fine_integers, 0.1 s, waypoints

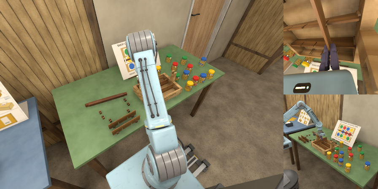R 525 -283 89, -3 -28 -96, 5 96 -28, 3. Base. Camera 4 140 753, 55 -38 -74, -57 -82 0
52476,-28268,8932,-834,-30856,4390,302,0,0,0

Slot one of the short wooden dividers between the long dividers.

52430,-28529,8399,-831,-31095,2370,0,2,1,0
